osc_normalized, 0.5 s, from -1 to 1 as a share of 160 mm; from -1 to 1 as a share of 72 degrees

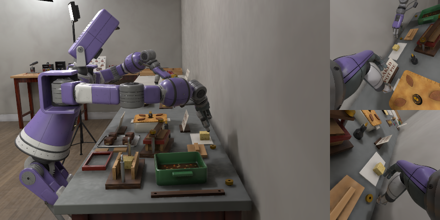R 670 -69 99, 34 -2 -94, 5 100 0, 68, tips 15 6 125, 24 88 125, 6 88 125, -10 41 66. L 468 286 218, -1 -1 -100, -85 52 0, 54, tips 15 -12 125, 24 -81 125, 7 -81 125, -10 -40 66. Base. Camera 492 -1560 490, -1 98 -20, 100 0 -3

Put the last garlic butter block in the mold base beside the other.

[0.000, 0.000, 0.000, 0.000, 0.000, 0.000, -0.41, 0.000, 0.000, 0.000, 0.000, 0.000, 0.000, 0.000, 0.000, 0.000, 0.000, 0.000, 0.000, 0.000, 0.000, 0.000, 0.000, 0.000, 0.000, -0.13, 0.000, 0.000, 0.000, 0.000, 0.000, 0.000, 0.000, 0.000, 0.000, 0.000, 0.000, 0.000, 0.000, 0.425, -0.002]
